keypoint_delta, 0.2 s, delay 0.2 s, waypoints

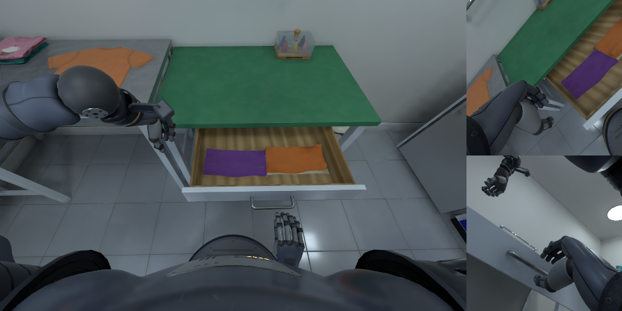R 144 584 127, -1 18 98, 0 -98 18, 37, tips 15 21 125, 21 73 125, 4 73 125, -12 74 122, -28 76 109. L -184 379 285, -3 98 -17, -20 -17 -96, 27, tips 15 -26 124, 21 -68 125, 4 -68 125, -12 -68 122, -27 -70 109. Base. Head 0 57. Camera 1264, 0 84 54, 100 0 0

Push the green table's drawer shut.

R500501502500496501500507499t500505500i500496500m500496500r500495500l500496500 L500500499499500498501500507t500500500i501499501m500500500r500501500l500500500 B500500500
